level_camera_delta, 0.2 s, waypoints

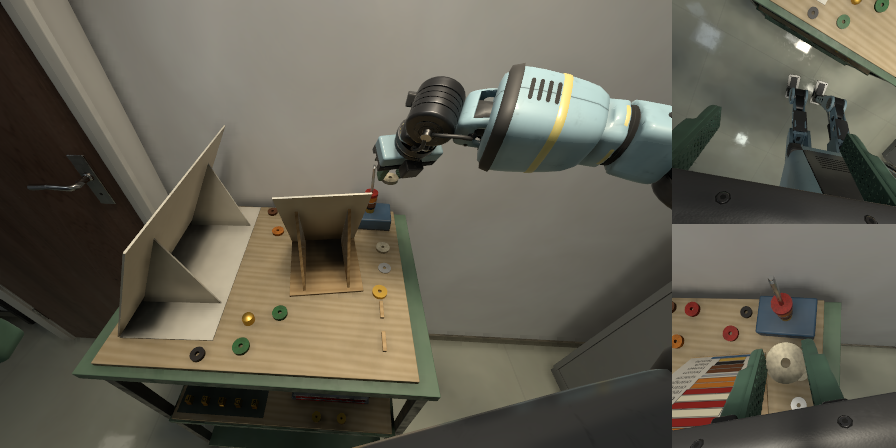R 118 325 512, -12 83 54, 98 0 21, 33. L -276 172 66, 0 100 0, 98 0 20, 110. Base. Head -12 43. Camera 561, 0 68 73, 100 0 0

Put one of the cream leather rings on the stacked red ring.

R488506552499509499497 L500500500 B500500500
